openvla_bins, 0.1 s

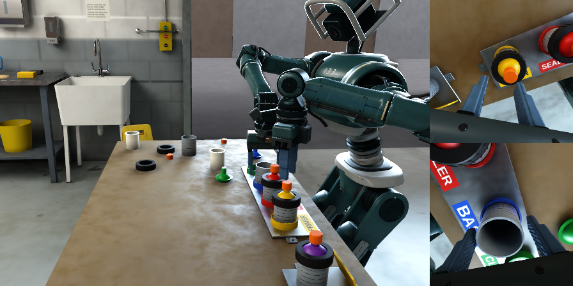R 152 83 1207, 0 96 29, -100 0 3, 73. L 173 66 935, -1 96 29, 50 -25 83, 39. Base. Camera 490, 1 -96 -29

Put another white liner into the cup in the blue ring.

128 121 127 128 128 128 169 124 125 137 128 128 128 159 128 128 128
